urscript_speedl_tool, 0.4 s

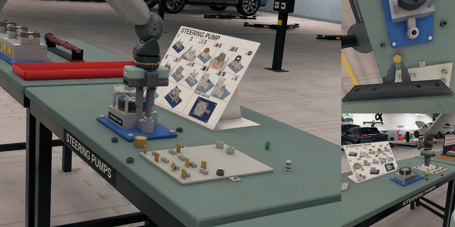R -44 371 1423, 0 100 0, 90 0 43, 14. Base. Camera 460, 2 25 97, 100 -7 0

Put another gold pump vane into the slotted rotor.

speedl(in_tool([-0.164, -0.050, 0.076, 0.00, 0.01, 0.10]), a=5)
rq_move(222)
set_base([0.000, 0.000, 0.000])
